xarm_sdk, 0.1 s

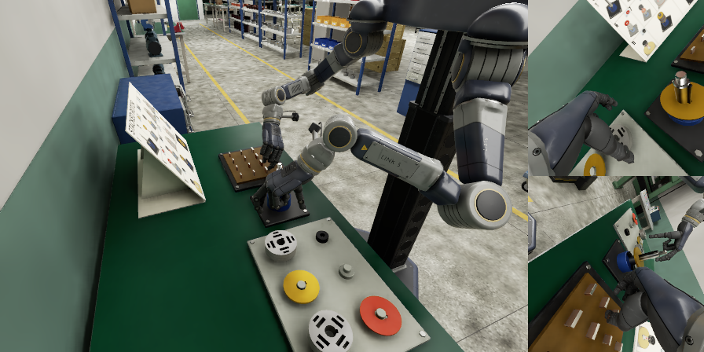R 451 -150 45, 40 0 -92, 0 100 0, 20, tips 15 22 124, 16 71 125, 6 43 74, -10 40 66, -21 39 60. L 527 144 110, -1 -1 -100, -95 31 1, 92, tips 15 7 125, 24 -100 126, 6 -100 126, -10 -40 66, -21 -40 59. Base. Camera 745 612 564, -28 -77 -58, -94 35 -1
right.set_servo_cartesian([451.3, -150.1, 45.3, 179.8, 23.8, -180.0])
right.set_gripper_position(175)
right.move_thumb(15.1, 22.3, 124.1)
right.move_index(15.7, 70.9, 124.9)
right.move_middle(6.1, 43.4, 74.3)
right.move_ring(-9.7, 40.1, 66.4)
right.move_little(-21.5, 39.2, 59.9)
left.set_servo_cartesian([526.9, 144.5, 110.5, 179.5, -0.5, -108.3])
left.set_gripper_position(812)
left.move_thumb(15.0, 6.6, 124.7)
left.move_index(23.9, -100.3, 125.7)
left.move_middle(6.2, -100.1, 125.6)
left.move_ring(-9.8, -40.4, 65.6)
left.move_little(-21.0, -39.5, 59.3)
base.move(0.0, 0.0, 0.0)

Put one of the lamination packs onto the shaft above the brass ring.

right.set_servo_cartesian([451.4, -150.0, 45.4, 179.9, 23.7, -180.0])
right.set_gripper_position(179)
right.move_thumb(15.3, 22.2, 124.2)
right.move_index(15.6, 71.0, 124.9)
right.move_middle(6.1, 43.5, 74.3)
right.move_ring(-9.7, 40.1, 66.5)
right.move_little(-21.2, 39.2, 59.8)
left.set_servo_cartesian([541.8, 179.6, 86.1, 179.6, -0.1, -104.8])
left.move_thumb(15.1, 6.2, 125.0)
left.move_index(23.8, -99.6, 125.7)
left.move_middle(6.1, -100.3, 125.6)
left.move_ring(-9.9, -40.9, 65.0)
left.move_little(-20.7, -39.5, 59.5)
base.move(0.1, 0.0, 0.0)
